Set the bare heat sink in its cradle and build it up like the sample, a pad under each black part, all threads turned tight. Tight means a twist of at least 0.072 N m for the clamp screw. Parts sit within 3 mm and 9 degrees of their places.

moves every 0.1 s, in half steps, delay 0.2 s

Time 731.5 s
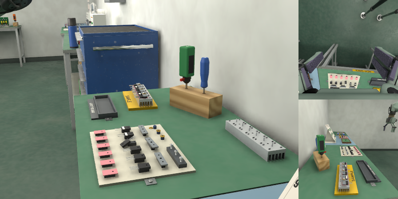C517 R384530402500600500464500593120e398488489

hold
B503499499
B510495497
B520489495
B529483492
B538479490
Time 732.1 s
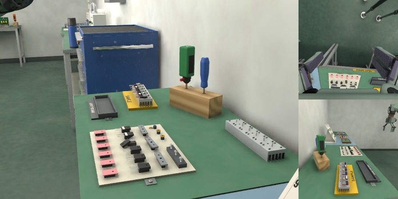C517 R387530400500600500465500594120e402488487

B545475488
B551472486
B555469485
B558468484
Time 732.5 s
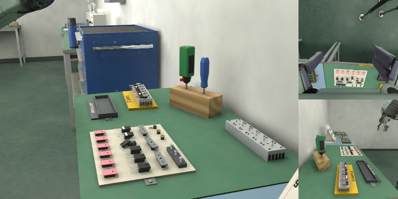C517 R406530393500600500469500595120e424488479

B558467484
B558468484
B556469485
B552471486
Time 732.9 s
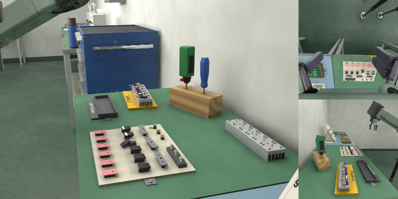C517 R431530381500600500473500596120e453488467

B545475487
B539478489
B531483491
B522488494
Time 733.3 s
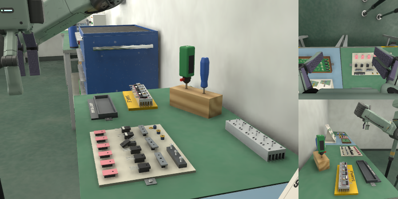C517 R451530371500600500477500597120e476488456

B512494497
hold
hold
hold
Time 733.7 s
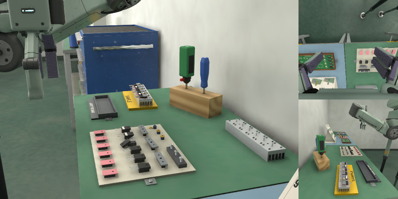C517 R457530368500600500478500598120e483488453

hold
hold
R519506512500492500460
R539510525500484500460
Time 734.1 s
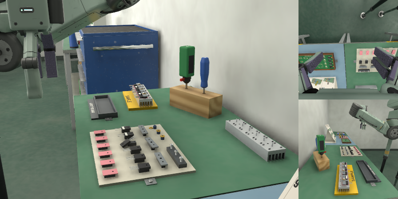C517 R456530369500600500478500598120e483488453

R559516537500476500460
R575520546500470500460
R583524552500466500460
R589524555500464500463
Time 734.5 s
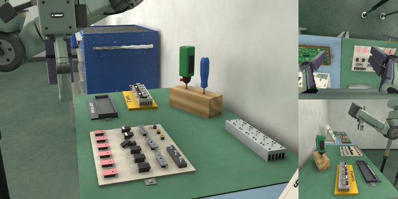C517 R468533376500600500462500593099e484490463

R587524554500466500500
R589524555500464500500
R589524555501464498500
R589524555501464498500
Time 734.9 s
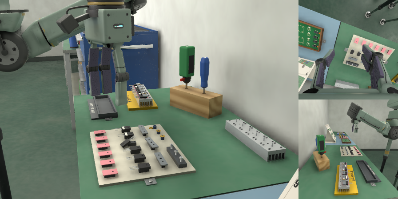C517 R487538388500600499439500579063e484493477

R587524554500464500500
R589524555500464500500
R589524555501466498500
R591524556501464498500
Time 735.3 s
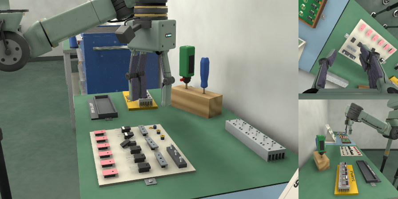C517 R506544400499600499420500560062e483497486

R587524554500464500500
R587524554500464500500
R591526556501464498500
R591524556501464498500
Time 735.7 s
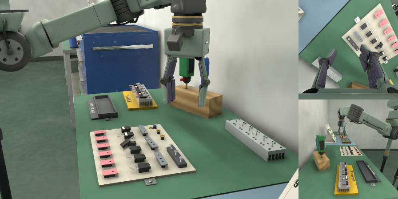C517 R525549412499600500407499537062e483500491

R588522552501466498500
R590524553501464498500
R590526553501464498500
R587524554501464498500
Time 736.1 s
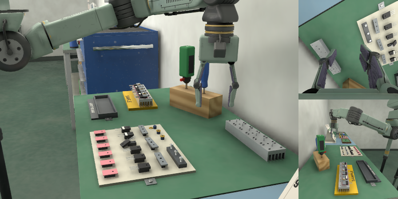C517 R544554424499600500401499511062e484503491

R589526555501464498500
R583528549499468497500
R569534540501472498500
R552538529501480498500
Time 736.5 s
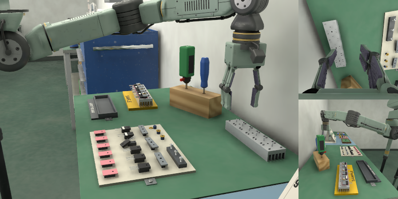C517 R563560436499600500401499484062e487508485

R530542516501488498500
R513538505
R503524499
hold
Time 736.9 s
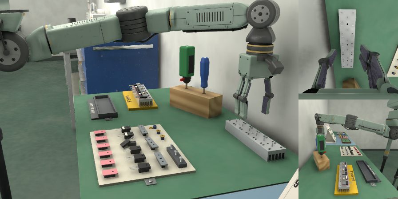C517 R570568441499600500403499474062e489513480

R500500500
hold
R501502498
R502518496
R502534496
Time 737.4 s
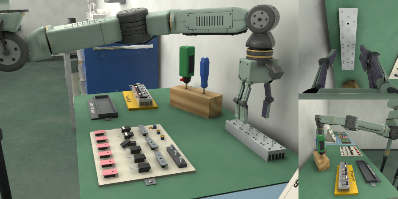C517 R570569441500600500403500474062e489514481

R502544496
R501546498
R501540498
R502532501
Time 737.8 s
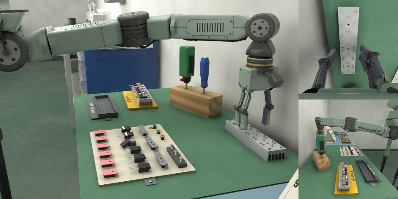C517 R571577440500600500403500474062e490518480

R500516500
hold
R500500500
hold
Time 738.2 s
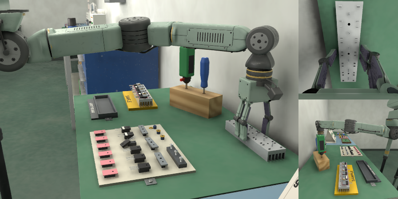C517 R571582440500600500403500474062e490520481

R500500500500500500480
hold
hold
hold
hold
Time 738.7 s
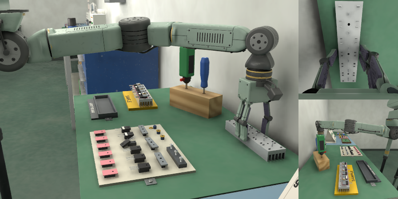C517 R571582440500600500403500474053e490520481

hold
hold
R500500500500500500490
hold
hold
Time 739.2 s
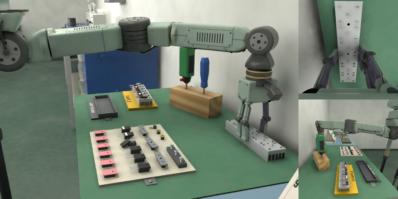C517 R571582440500600500403500474050e490520481

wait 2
R500478500
R498454504
R485428512
R465420525
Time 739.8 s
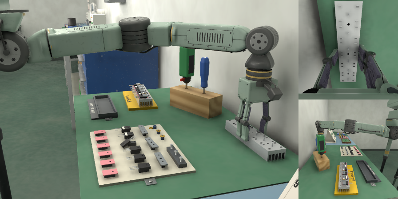C517 R571580440500600500403500474050e490518481

R441438540
R422466554
R414488562
R410494561
